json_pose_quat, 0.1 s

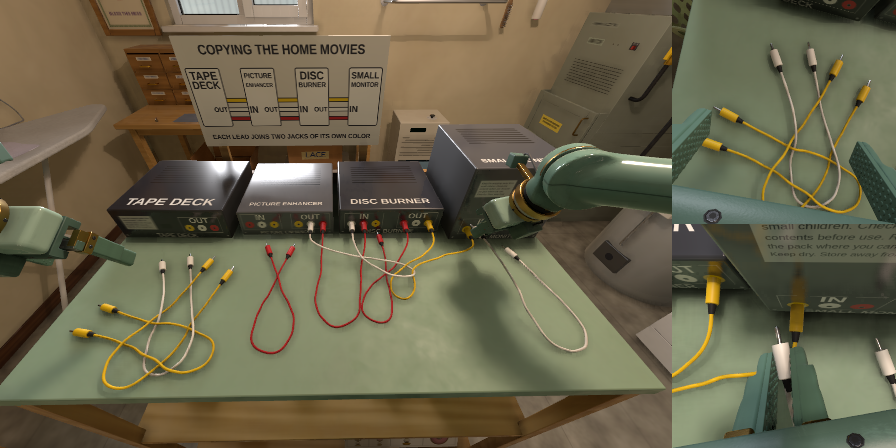R 575 -309 83, 43 10 -90, 27 -96 2, 12. L 426 366 171, 43 -1 -90, -1 -100 1, 110. Base. Head 0 41. Camera 178 0 453, 75 0 -66, 0 -100 0
{"right": {"position": [0.575, -0.309, 0.083], "rotation": [0.023, -0.965, -0.132, -0.227], "gripper": 0.012}, "left": {"position": [0.426, 0.366, 0.171], "rotation": [0.003, 0.975, -0.003, 0.222], "gripper": 0.110}, "base": [0.000, 0.000, 0.000], "head": [0.000, 0.722]}

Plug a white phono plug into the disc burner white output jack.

{"right": {"position": [0.591, -0.261, 0.084], "rotation": [0.009, -0.970, -0.073, -0.230], "gripper": 0.000}, "left": {"rotation": [0.004, 0.975, -0.003, 0.222]}}
